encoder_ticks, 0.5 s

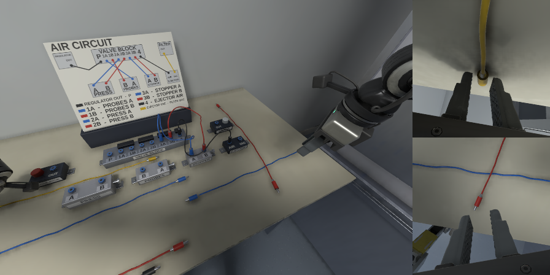R joints 98 75 -90 128 -86 80 9, 370 -247 193, 19 18 -97, 71 -71 0, 24. L joints 84 86 -121 91 -135 76 -51, 280 659 20, -17 69 -71, -97 -24 0, 24. Torso joints 451. Base. Head 0 45. Camera 121 0 476, 71 0 -71, 0 -100 0
3166,2902,1024,3509,1071,2958,2148,24,3002,3032,675,3089,513,2918,1468,24,451,0,0,2048,2049,2560

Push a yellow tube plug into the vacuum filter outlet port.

3166,2902,1024,3509,1071,2958,2148,24,2999,3029,673,3085,514,2914,1471,0,451,0,0,2048,2049,2560
